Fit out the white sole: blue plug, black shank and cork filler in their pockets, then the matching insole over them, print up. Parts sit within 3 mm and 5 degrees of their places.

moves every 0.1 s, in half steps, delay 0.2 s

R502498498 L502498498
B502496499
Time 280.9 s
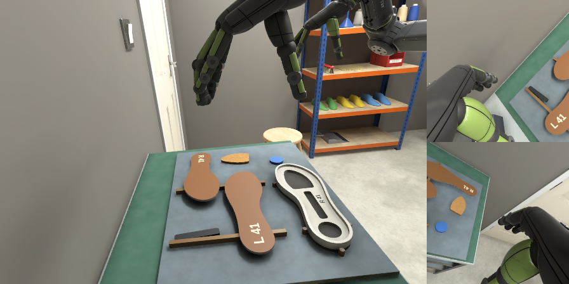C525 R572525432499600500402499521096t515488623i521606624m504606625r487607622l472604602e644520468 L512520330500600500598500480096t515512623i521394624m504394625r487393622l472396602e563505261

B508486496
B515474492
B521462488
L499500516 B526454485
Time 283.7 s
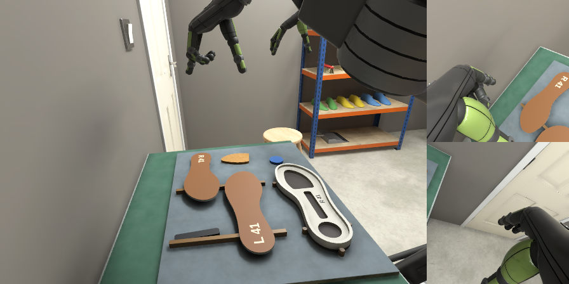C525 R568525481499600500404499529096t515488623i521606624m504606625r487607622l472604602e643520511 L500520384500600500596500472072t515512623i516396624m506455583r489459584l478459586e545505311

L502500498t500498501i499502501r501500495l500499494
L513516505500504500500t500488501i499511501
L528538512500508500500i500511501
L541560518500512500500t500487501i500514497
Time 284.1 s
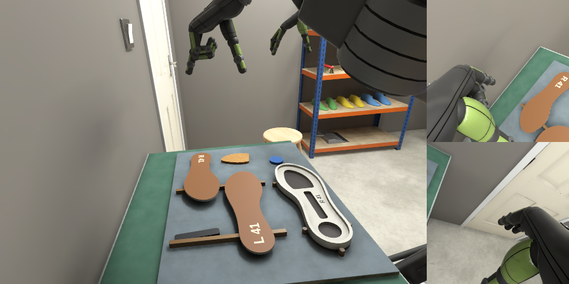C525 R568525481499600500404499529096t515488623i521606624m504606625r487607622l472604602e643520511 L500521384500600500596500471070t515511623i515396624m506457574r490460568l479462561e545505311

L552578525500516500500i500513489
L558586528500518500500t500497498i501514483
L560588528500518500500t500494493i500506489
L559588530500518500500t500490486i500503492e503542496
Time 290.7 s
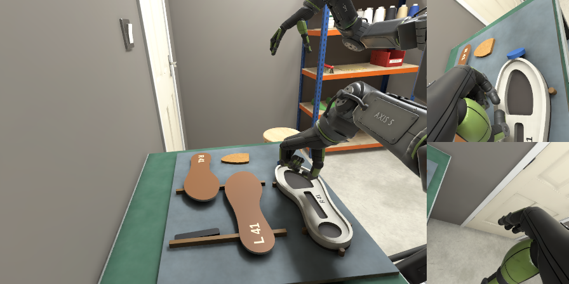C525 R568525481499600500404500529096t515488623i521606624m504606625r487607622l472604602e643520511 L545584374487599494554501416002t518466607i519444608m506457574r490460566l479461559e561532280

L502498500500502500500t500505500i499491500
L500498508500514500500t499517500i498477499
L497500516500526498500t497520501i497475499
L497500524501538496500
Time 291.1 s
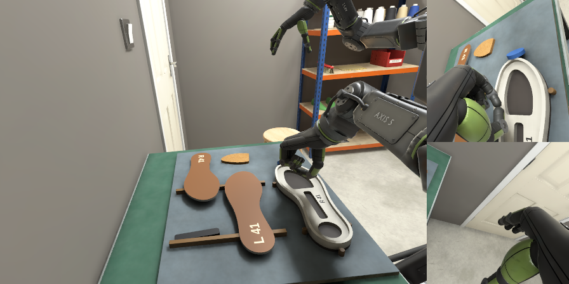C525 R568525481499600500404499529096t515488623i521606624m504606625r487607622l472604602e643520511 L545584374487599494553501415000t518464607i519447608m506456574r490460566l479461559e561532280

L498500530501548496500
L497498534501552496500t499503500
L495498536501552496500
L495500536499554496500t501501499
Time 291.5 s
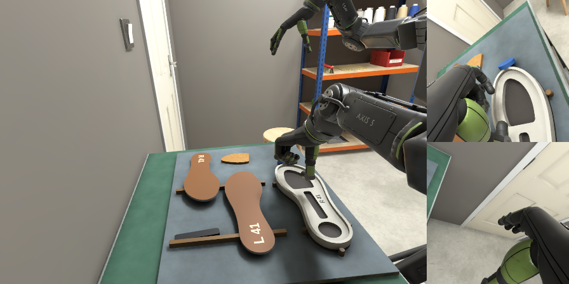C525 R568525481499600500404499529096t515488623i521606624m504606625r487607622l472604602e643520511 L544585379488599497528500404029t515483608i516422607m506456574r490460566l479461559e559530282

L495500534499554496500
L497498534501554496500t501500500
L497498534500552498500
L497498536498552498500
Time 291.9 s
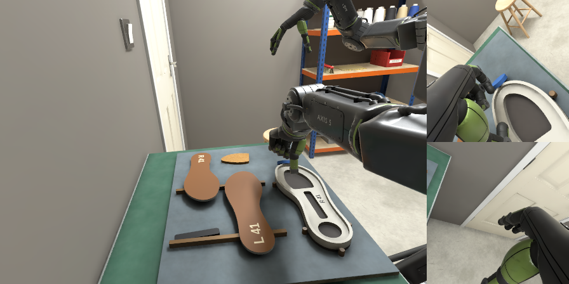C525 R568525481499600500404499529096t515488623i521606624m504606625r487607622l472604602e643520511 L543585388492600500488499401031t516484607i516422607m506456574r490460566l479461559e553528290

L497500536499554496500e476508571
L497500536499554496500e479508573
L495500534498554498500e482508580
L497500534498554498500e485504585
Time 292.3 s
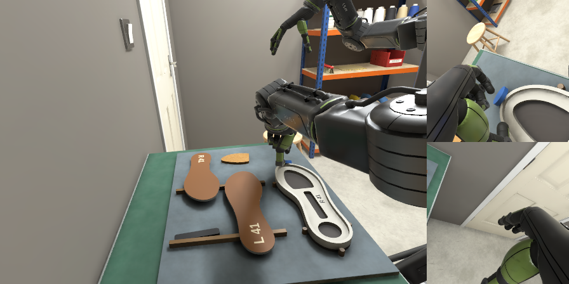C525 R568525481499600500404499529096t515488623i521606624m504606625r487607622l472604602e643520511 L542585396495600502450499413031t516484607i516422607m506456574r490460566l479461559e548530304

L497500534498552498500
L498502530496552499500
L497502526496550499500
L498504518498540500500
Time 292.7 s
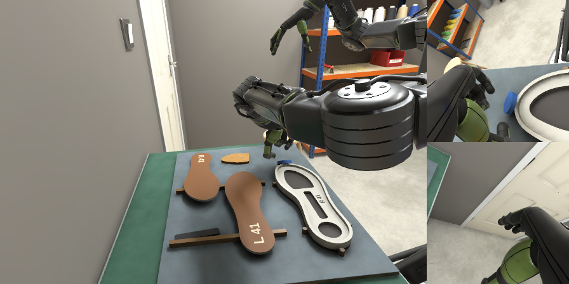C525 R568525481499600500404499529096t515488623i521606624m504606625r487607622l472604602e643520511 L541586404499600501420500440031t516484607i516422607m506456574r490460566l479461559e545531322

L500504510500528500500
L500502502500514500500
L500500498
hold
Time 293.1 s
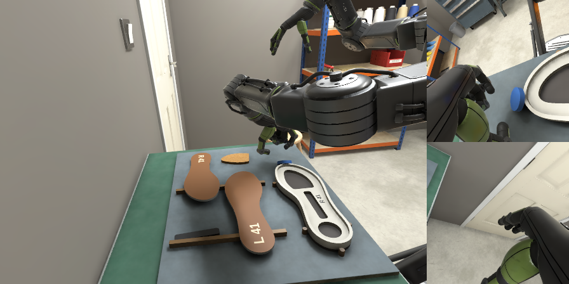C525 R568525481499600500404499529096t515488623i521606624m504606625r487607622l472604602e643520511 L540587409500600500406500467031t516484607i516422607m506456574r490460566l479461559e545531337

hold
hold
hold
hold
L503500496
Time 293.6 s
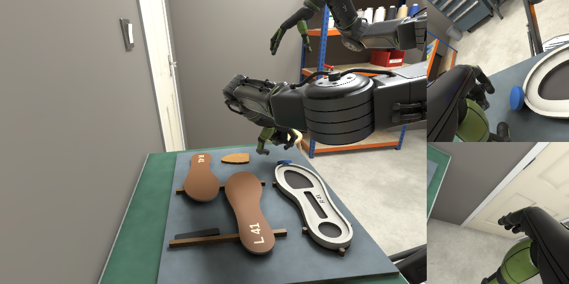C525 R568525481499600500404499529096t515488623i521606624m504606625r487607622l472604602e643520511 L540587409500600500405500468031t516484607i516422607m506456574r490460566l479461559e545531338

hold
hold
hold
L513502486
L525508477
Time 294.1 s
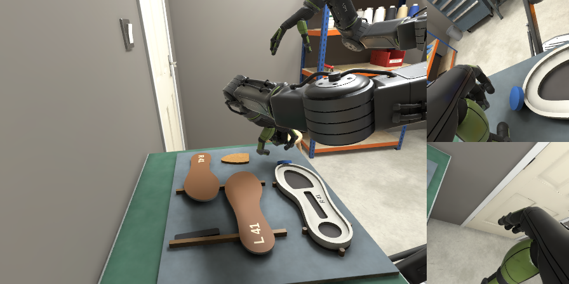C525 R568525481499600500404499529096t515488623i521606624m504606625r487607622l472604602e643520511 L540588409500600500405500468031t516484607i516422607m506456574r490460566l479461559e545531337

L524518474
L516526483
L508526491e502508498
L503518496
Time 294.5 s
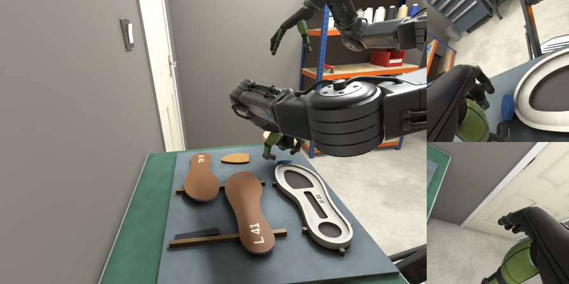C525 R568525481499600500404499529096t515488623i521606624m504606625r487607622l472604602e643520511 L544591405500600500405500468031t516484607i516422607m506456574r490460566l479461559e545533333

L500508498
hold
hold
hold
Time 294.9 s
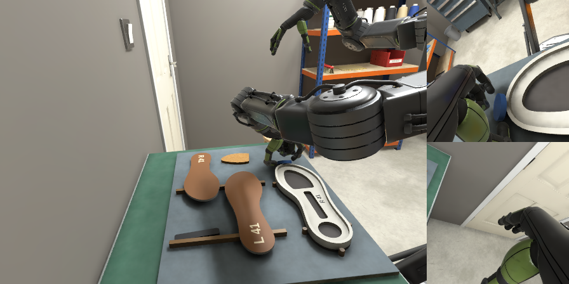C525 R568525481499600500404499529096t515488623i521606624m504606625r487607622l472604602e643520511 L545594404500600500405500468031t516484607i516422607m506456574r490460566l479461559e546535332

Lt501496499i501505500
hold
hold
Lt500496500i500505500
Li500505500
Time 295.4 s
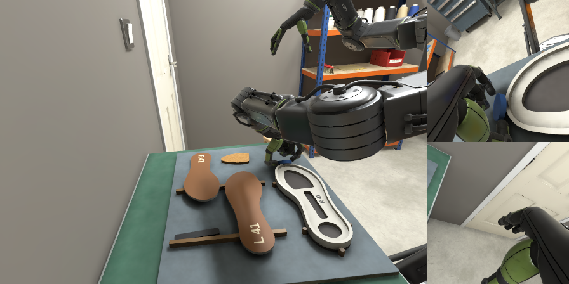C525 R568525481499600500404499529096t515488623i521606624m504606625r487607622l472604602e643520511 L545594404500600500405500468025t517481606i517426607m506456574r490460566l479461559e546535332

Lt500497500i500505500
Lt500502500i500501500
Lt500500499i500502499m500500499r500500499
Lt500497499i501505498m500500497r500500497l500500498
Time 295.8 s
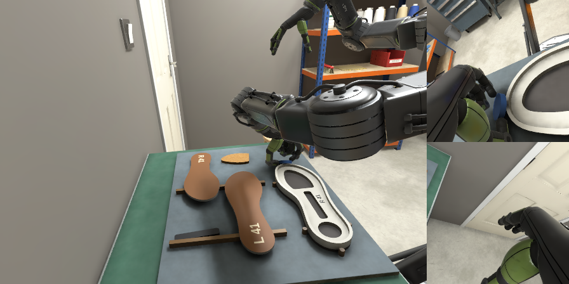C525 R568525481499600500404499529096t515488623i521606624m504606625r487607622l472604602e643520511 L545594404500600500405500468021t516479607i517429608m506456574r490460566l479461559e546535332

Lt500494499i501505498l501500497
Lm500500497r500500497
Lt501493498i501507498m500500497r500500497l501499497
Lm500500497
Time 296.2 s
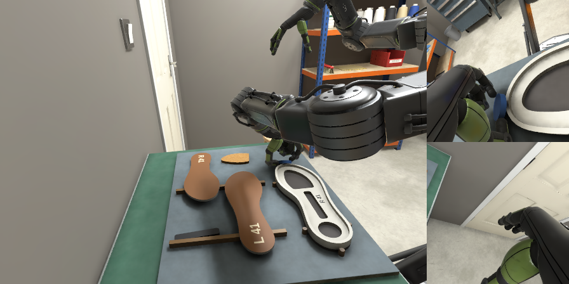C525 R568525481499600500404499529096t515488623i521606624m504606625r487607622l472604602e643520511 L545594404500600500405500468021t516479607i517430608m506456571r490460563l479461557e546535332

Lt501494498m500500497r500500497l500500498
Lm500500497r500499497l500500498
Le501508504
L502498498500502502500m500500497r500499497l500499498e509532504
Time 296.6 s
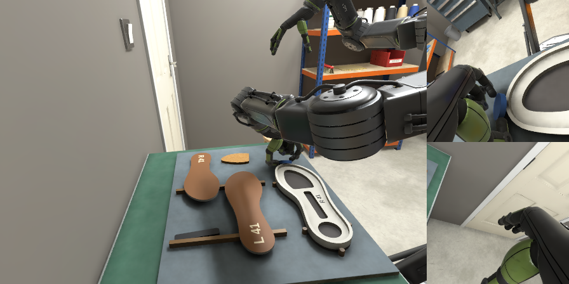C525 R568525481499600500404499529096t515488623i521606624m504606625r487607622l472604602e643520511 L545594404500600500405500468021t517478606i517429608m506456568r490460560l479461555e546535332

Le515548505
L502498498500500500500e519550508
Li501508497m500499498r500499499l500499499e520548510
Le524548513
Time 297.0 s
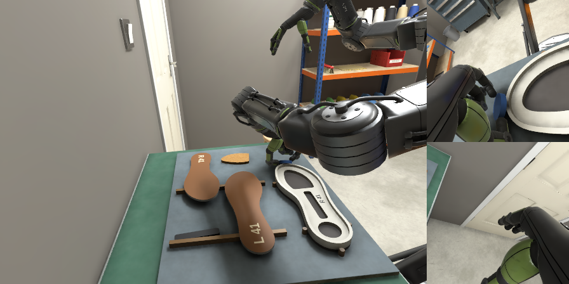C525 R568525481499600500404499529096t515488623i521606624m504606625r487607622l472604602e643520511 L545594404499600499405499469021t517478606i517429608m506456565r490459557l479460552e547540332

Le525546517
Lr499499499l500499499e525542519
Le526542522
Le527540526
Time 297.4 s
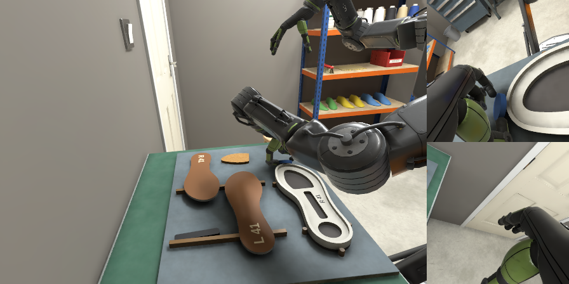C525 R568525481499600500404499529096t515488623i521606624m504606625r487607622l472604602e643520511 L545594404500600499405500469022t517478606i517429608m506455563r490458557l478459551e552551335

L500488498
L501472496
L501454486507496504500e484480470
L504442468518490504500e477474430
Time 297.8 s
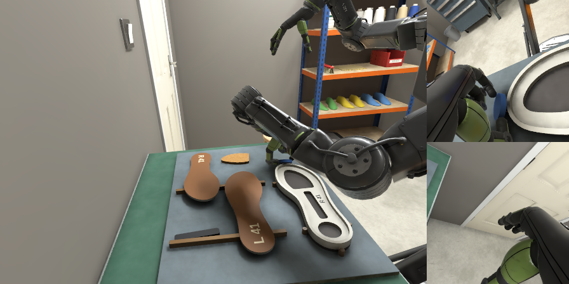C525 R568525481499600500404499529096t515488623i521606624m504606625r487607622l472604602e643520511 L545593404500600499405499469022t517478606i517429608m506455563r489457556l478458551e557558338

L506448438527486506500e493492391
L508468408535482509500e525518358
L510488390538480512500
L511496386540478512500
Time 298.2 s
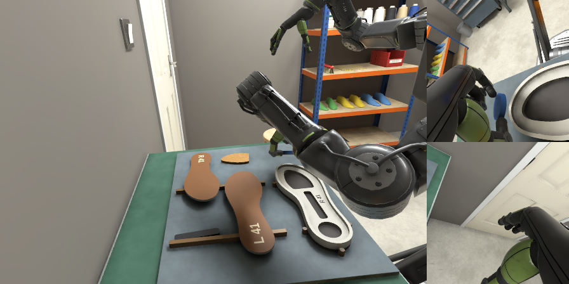C525 R568525481499600500404499529096t515488623i521606624m504606625r487607622l472604602e643520511 L545582396494599514408500461022t517478606i517429608m506455563r489457556l478458551e555555324

L510500388541478510500e597522350
L508504387541480510500e614506362
L509504394538480512500
L507502404535482511500e606456387
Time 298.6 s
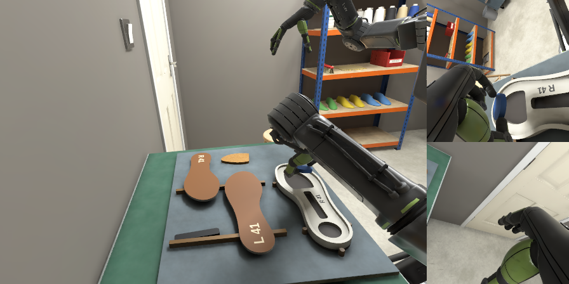C525 R568525481499600500404499529096t515488623i521606624m504606625r487607622l472604602e643520511 L547581372481589541415506448022t517478606i517429608m506455563r489457556l478458551e571561289

L508506412531484510500e595438403
L508508422529484510500e588444428
L508510430527484507500e581462453
L506514442523486509500
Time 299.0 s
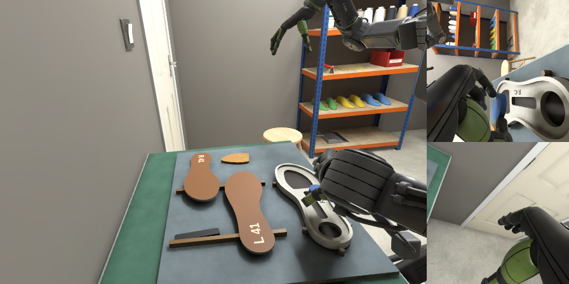C525 R568525481499600500404499529096t515488623i521606624m504606625r487607622l472604602e643520511 L548581352467574559422514439022t517478606i517429608m506455563r489457556l478458551e595552264

L505522456521488508500
L506520473513492505500
L504510489505496503500
hold
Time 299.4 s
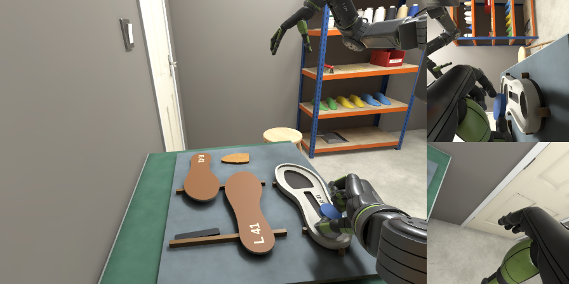C525 R568525481499600500404499529096t515488623i521606624m504606625r487607622l472604602e643520511 L549585341457560567427521435022t517478606i517429608m506455563r489457556l478458551e612550258

hold
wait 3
L502500500
hold
hold
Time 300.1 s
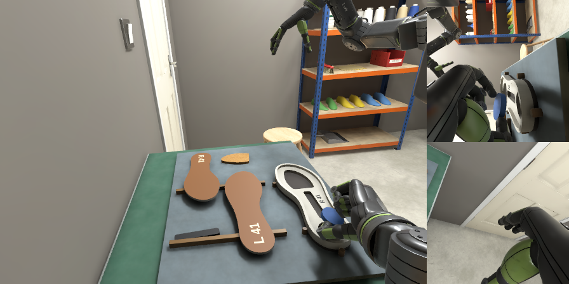C525 R568525481499600500404499529096t515488623i521606624m504606625r487607622l472604602e643520511 L549585341456559568427521435022t517478606i517429608m506455563r489457556l478458551e615552258

L500500500
L500508502501506496500
L500514502501510494500
L500512498
L503506496500502498500
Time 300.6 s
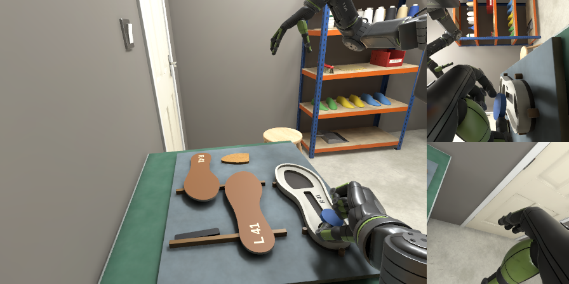C525 R568525481499600500404499529096t515488623i521606624m504606625r487607622l472604602e643520511 L549587341459560569426522437022t517478606i517429608m506455563r489457556l478458551e613552259

hold
hold
L502500500
Lt500495499i502509496
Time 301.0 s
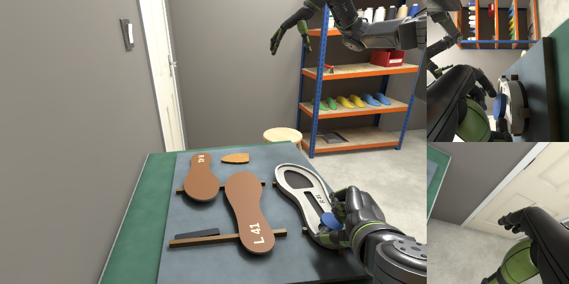C525 R568525481499600500404499529096t515488623i521606624m504606625r487607622l472604602e643520511 L549588341461560570425523438022t517478606i517429608m506455563r489457556l478458551e612553260

Lt500496499i501507497
Lt500499500i500502499
Lt500501499i500499500
Lt499503500i499496500
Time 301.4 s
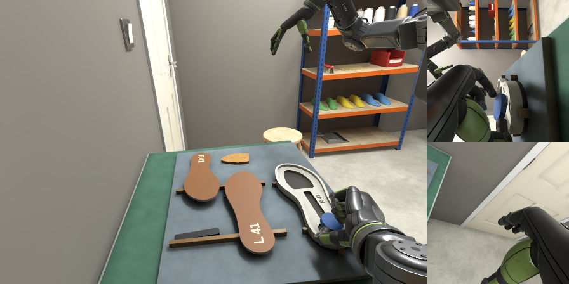C525 R568525481499600500404499529096t515488623i521606624m504606625r487607622l472604602e643520511 L549589341461560570425523438022t517479607i517429608m506455563r489457556l478458551e612553260

Lt498504500
Lt500502500i500496500m500501502r500501502l500501501
Li500498500m500501506r500501504l500502504
L504496503491502494500m500502507l501503504
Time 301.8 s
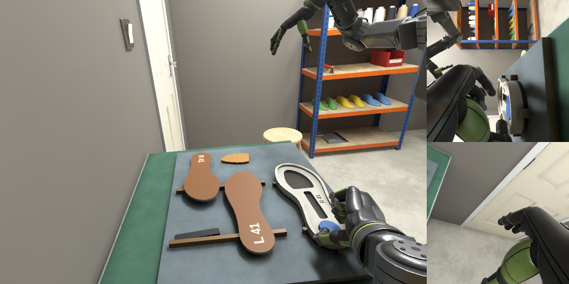C525 R568525481499600500404499529096t515488623i521606624m504606625r487607622l472604602e643520511 L549589341461560570425523438027t515482607i516426608m506455563r489457556l478458551e612553260

L507494506480504488500m500501507r500501506l501501505
L508494510471508482500m500500506
L510498512464510476500r500500504l501500502
L510498512460508476500r500500502l500500502
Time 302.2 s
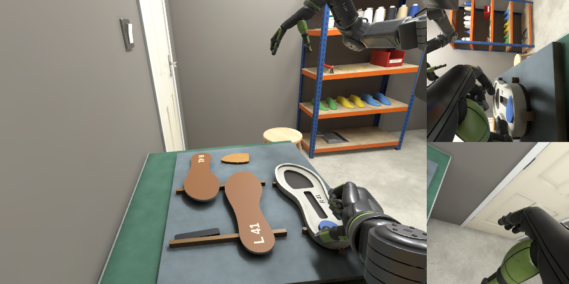C525 R568525481499600500404499529096t515488623i521606624m504606625r487607622l472604602e643520511 L550588342467569564425522438026t516482606i516424608m506457571r490459561l478461556e609550258

L512498513460508476500r500500502
L512498513460510474500l500500502
L510500512460510474500
L510500512460508476500r500501501
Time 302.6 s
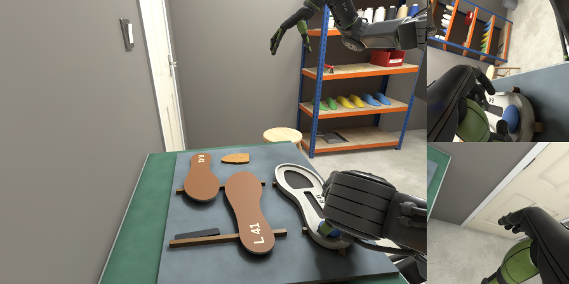C525 R568525481499600500404499529096t515488623i521606624m504606625r487607622l472604602e643520511 L553589343485590542425517437026t516482606i516424608m506457574r490459565l478461558e595545260

L510498512462508478500
L508498510469506482500
L507500507478504485500
L505508503
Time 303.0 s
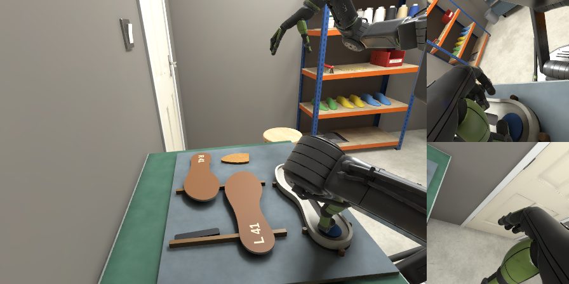C525 R568525481499600500404499529096t515488623i521606624m504606625r487607622l472604602e643520511 L555590345504599514423512437026t516482606i516424608m506457574r490460566l478461559e582551270

R502498498 L502514500
L502522498
L502526498500500500500
L502532498
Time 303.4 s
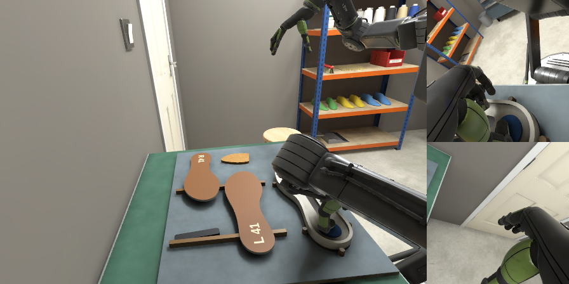C525 R568525481499600500404499529096t515488623i521606624m504606625r487607622l472604602e643520511 L556592345509599508423512437026t516481606i516424608m506457574r490460566l478461559e579553274

L502536498
L504536499t501503502
hold
Lt501505503
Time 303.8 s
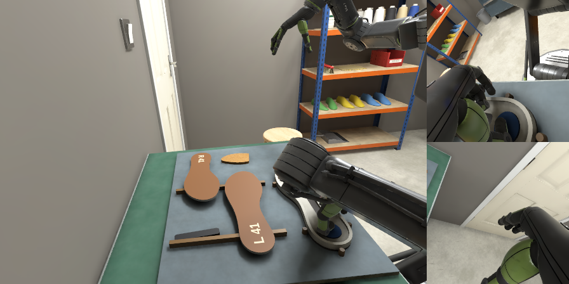C525 R569525481499600500404499529096t515488623i521606624m504606625r487607622l472604602e643520511 L555594345507600507423509437023t516478605i516424608m506457574r490460566l478461559e579554275

L504528499t501506503
L504516501t501507503
L504502501
L502488498t502507503
L500478498
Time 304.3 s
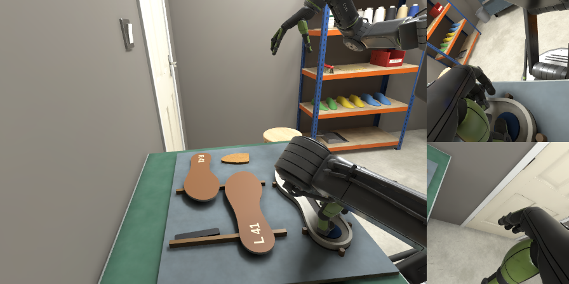C525 R569525481499600500404499529096t515488623i521606624m504606625r487607622l472604602e643520511 L556594345506600506423509437024t515480606i516424608m506457574r490460566l478461559e579554274

L500480498t501501500
Lt499497499
Lt499496498
hold
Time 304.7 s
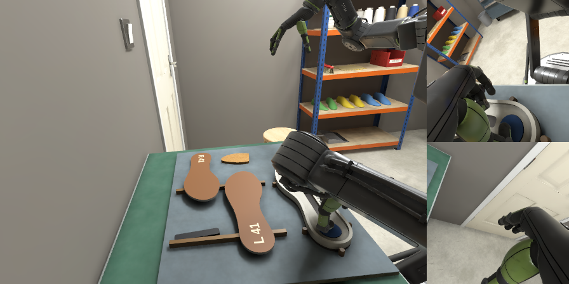C525 R568525481499600500404500529096t515488623i521606624m504606625r487607622l472604602e643520511 L556591345509599507423511437031t517486608i516424608m506457574r490460566l478461559e578553274

L502494498t499504504i499493506
L502478498500494500500t499509512i499490514
L498462500500486502500t499510513
L484460499500470502500t499507509i500494507
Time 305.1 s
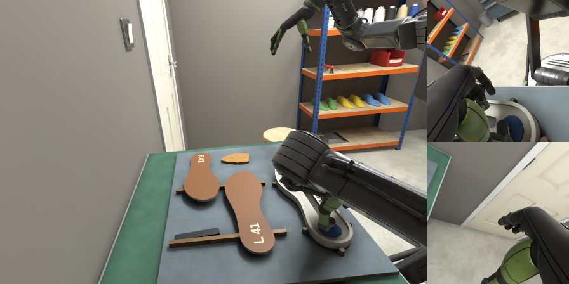C525 R568525481499600500404499529096t515488623i521606624m504606625r487607622l472604602e643520511 L556590345509599507423512437028t516483607i516423609m506457574r490460566l478461559e579553274

L468466498498454500500i500497502
L456478497498446500500i500498501
L447488498498444502500t500501501
L443494499498442502500t500502501
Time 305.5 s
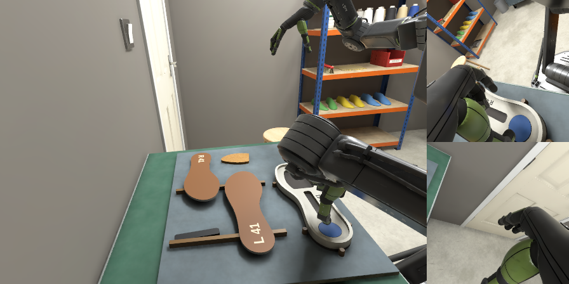C525 R568525481499600500404499529096t515488623i521606624m504606625r487607622l472604602e643520511 L552583345507599508439511422044t515493621i515412622m506457574r490460566l478461559e580549270

L443496499498442502500
L441498498496444501500t500501500
L441498498496444501500
L443498499498444502500
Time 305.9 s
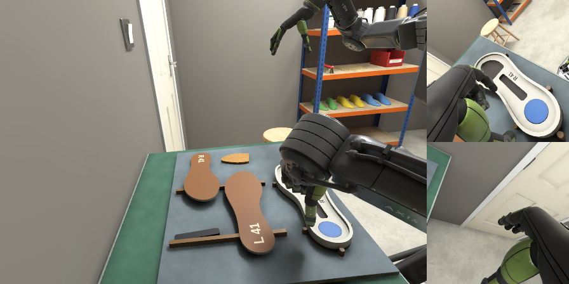C525 R568525481499600500404499529096t515488623i521606624m504606625r487607622l472604602e643520511 L540581345503600508478509403046t515495622i515411623m506457574r490460566l478461559e582546267

L443498499498444502500
L441498498498442500500t499500500
L441498500498442500500
L441498500498444500500t499500500
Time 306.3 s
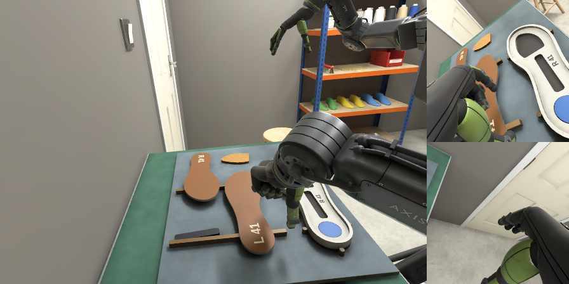C525 R568525481499600500404499529096t515488623i521606624m504606625r487607622l472604602e643520511 L526581344499600506520506402046t515495621i515411623m506457574r490460566l478461559e582545267

L443498501498444500500
L443498501498442500500
L441498498496442499500
L441498498496444497500
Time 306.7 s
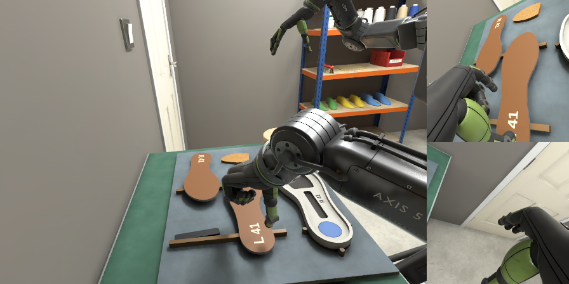C525 R568525481499600500404499529096t515488623i521606624m504606625r487607622l472604602e643520511 L513581344498600504560504420046t514495621i515411623m506457574r490460566l478461559e579547270

L443498501498444498500
L445502501498442500500
L445504499496442499500
L449508498498444498500
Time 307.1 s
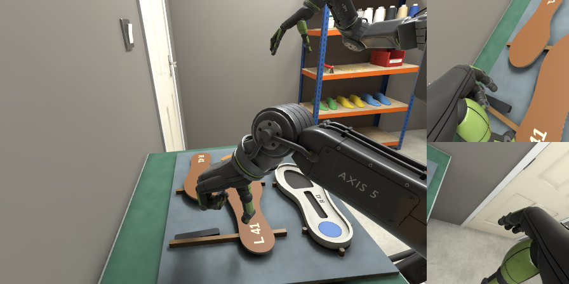C525 R568525481499600500404499529096t515488623i521606624m504606625r487607622l472604602e643520511 L499581344499600502588502452046t514495621i515411623m506457574r490460566l478461559e573552279

L455514499498446498500
L469518500498456500500
L486518499498468500500
L496512499
